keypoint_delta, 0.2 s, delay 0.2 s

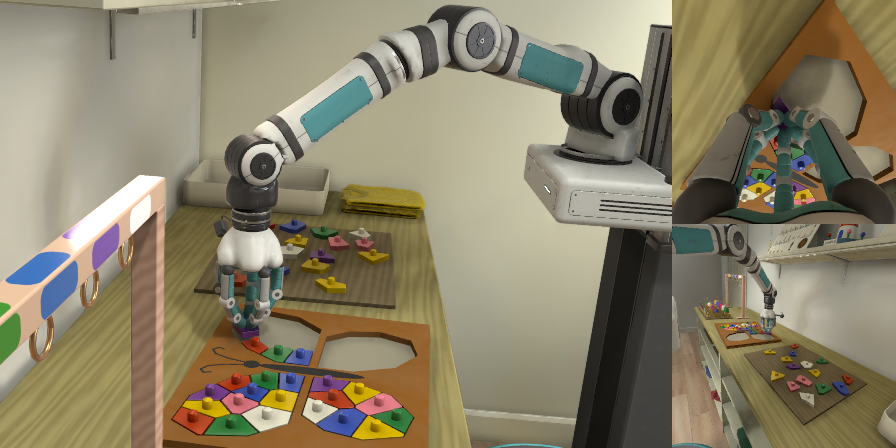R -104 506 1163, 0 100 0, 94 0 -34, 8, tips 0 -14 146, 11 -3 146, 6 9 146, -7 9 146, -13 -4 146. Base. Camera 1313, 2 28 96, 100 -7 0

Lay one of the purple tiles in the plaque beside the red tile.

R499509500508501497493501503t501511494i480507486m494489493r511484488l516506490 B500500500
